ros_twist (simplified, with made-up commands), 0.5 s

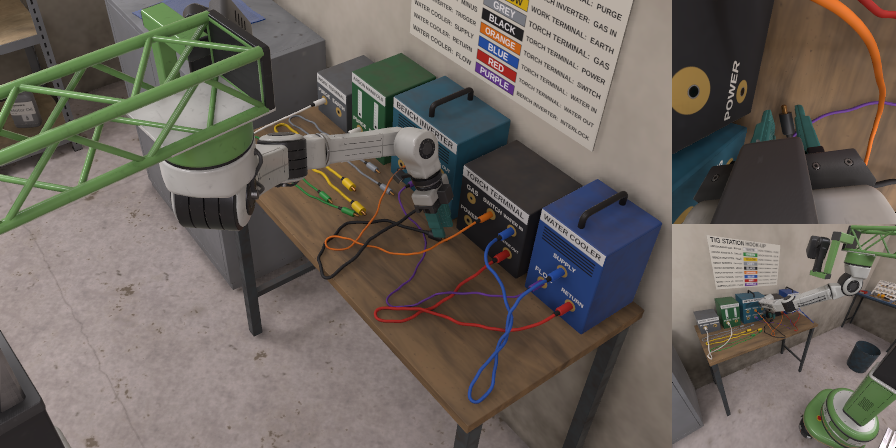R 925 56 867, 12 -34 -93, -94 -34 1, 31. Base. Camera -56 -800 2085, 45 58 -68, 78 -63 -2

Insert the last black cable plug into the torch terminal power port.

twist: {linear: {x: -0.007, y: 0.023, z: -0.047}, angular: {x: 0.00, y: -0.01, z: 0.00}}
gripper: {position: 0.042}
cmd_vel: {linear: {x: 0.000, y: 0.000}, angular: {z: 0.000}}
